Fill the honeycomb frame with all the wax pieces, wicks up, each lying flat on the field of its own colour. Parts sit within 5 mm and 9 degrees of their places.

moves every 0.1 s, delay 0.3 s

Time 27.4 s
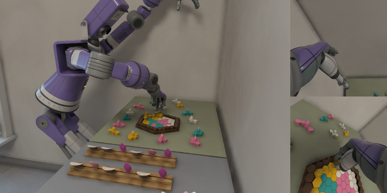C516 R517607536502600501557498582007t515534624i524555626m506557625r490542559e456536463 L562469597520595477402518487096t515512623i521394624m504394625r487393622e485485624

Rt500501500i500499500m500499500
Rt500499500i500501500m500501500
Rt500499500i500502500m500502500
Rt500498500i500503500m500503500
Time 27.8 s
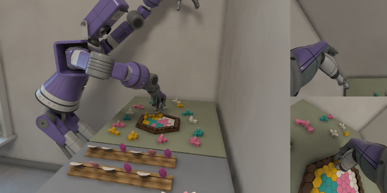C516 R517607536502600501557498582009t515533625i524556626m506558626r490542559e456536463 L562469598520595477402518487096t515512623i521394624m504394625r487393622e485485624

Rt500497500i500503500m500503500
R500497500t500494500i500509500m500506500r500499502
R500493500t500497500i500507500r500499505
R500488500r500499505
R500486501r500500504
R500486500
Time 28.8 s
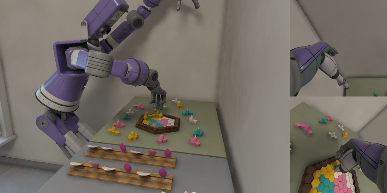C516 R517601536502600501557498582022t515528625i524565626m506565626r490541565e456533462 L562469597520595477402518487096t515512623i521394624m504394625r487393622e485485624

R520500541500499500500e536495529
R525500551500498500500e541497538
R528500557500498500500e543500547
R528500559500498500500e539501550
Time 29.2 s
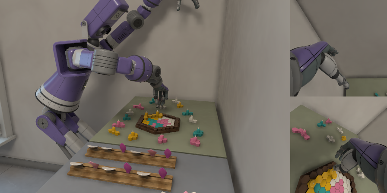C516 R521599546500600500556500583022t515528625i524565626m506565626r490541566e467531470 L562469597520595477402518487096t515512623i521394624m504394625r487393622e485485623

R529500560500498500500e536504555
R529500560500498499500e530506556
R529499559e524508557
R528500558500498499500e519510560
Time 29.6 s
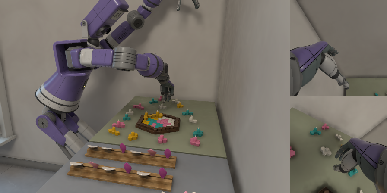C516 R533599569499600500554501584022t515528625i524565626m506565626r490541566e484532491 L562469598520595477402517487096t515512623i521394624m504394625r487393622e485485624

R528501556e514512562
R524504549e508514557
R520508538501499499500e504515550
R514512526e500518536
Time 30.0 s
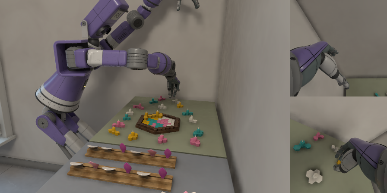C516 R545599594499600499551501586022t515528625i524565626m506565626r490541566e493536517 L562469597520595477402517487096t515512623i521394624m504394625r487393622e485485624

R509514516e498520523
R504511506500500499500e498515510
R502507502e498510504
R501504500
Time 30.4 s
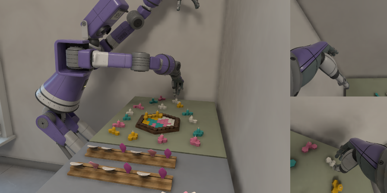C516 R553602608499600500550500587022t515528625i524565626m506565626r490541566e493543533 L562469598520595477402517487096t515512623i521394624m504394625r487393622e485485624

hold
hold
hold
R500507499t500506500i500493500m500495500
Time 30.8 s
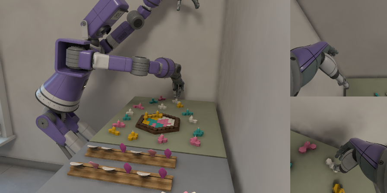C516 R553605609500600500550500587022t515528625i524565626m506565626r490541566e493546534 L562469597520595477402517487096t515512623i521394624m504394625r487393622e485485624

R500514499
R500515499t500506500i500493500m500494500
R500510500t500505500i499493500m500494500
Rt500505500i499493500m500494500
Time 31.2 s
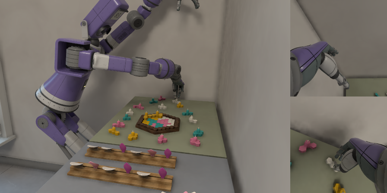C516 R553607609500600500550500587016t515531625i524562626m506563626r490541566e493547534 L562469598520595477402517487096t515512623i521394624m504394625r487393622e485485624

Rt500502499i499497499m500499499
Rt501507497i499496497m500498498r500500498
Rt501508497i499497498r500500497
R500496500
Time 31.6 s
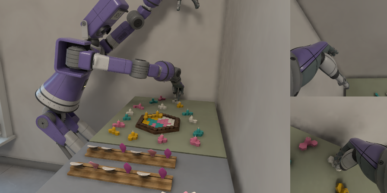C516 R553610609500600500550500587008t514534625i524556627m506558626r490541566e492549535 L562468598520595477402518487096t515512623i521394624m504394625r487393622e485485624

R500490500t501506498r500500497
R500483500i499495498r500500497
R500479498
R498480491r500501498
